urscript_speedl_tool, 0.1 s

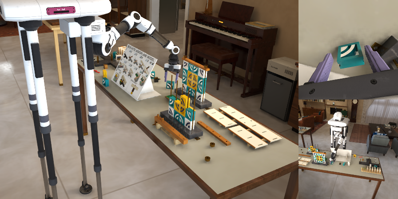R 171 830 2086, -7 98 -20, 94 0 -33, 68. Base. Camera 883, 1 43 90, 100 -2 0

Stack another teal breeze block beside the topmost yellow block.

speedl(in_tool([0.000, 0.000, 0.000, 0.00, 0.00, 0.00]), a=5)
rq_move(182)
set_base([0.000, 0.000, 0.00])
